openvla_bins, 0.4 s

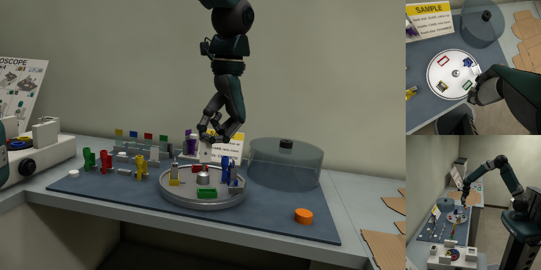R 2 6 598, -64 76 9, 74 59 32, 0, tips 16 47 119, 20 42 64, 5 41 112. Base. Camera 313, 7 -96 -26

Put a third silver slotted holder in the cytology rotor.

132 145 128 127 143 132 0 128 128 128 128 128 128 128 128 128 128 128 128
